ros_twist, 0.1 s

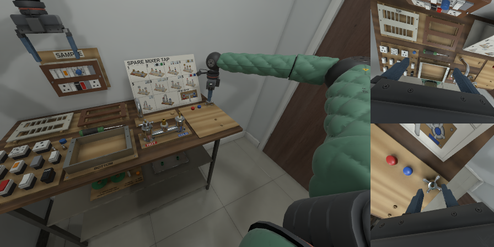R 779 -473 901, 0 0 -100, 78 -62 0, 45. L 827 185 1176, 0 0 -100, 0 -100 0, 110. Base. Head -23 38. Camera 142 -36 1294, 72 -31 -62, -39 -92 0

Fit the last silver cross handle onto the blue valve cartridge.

right_twist: {linear: {x: 0.010, y: -0.006, z: -0.087}, angular: {x: 0.00, y: 0.00, z: 0.00}}
right_gripper: {position: 0.045}
left_twist: {linear: {x: 0.000, y: 0.000, z: 0.000}, angular: {x: 0.00, y: 0.00, z: 0.00}}
left_gripper: {position: 0.110}
cmd_vel: {linear: {x: 0.000, y: 0.000}, angular: {z: 0.00}}
head: {pan: 0.00, tilt: 0.00}
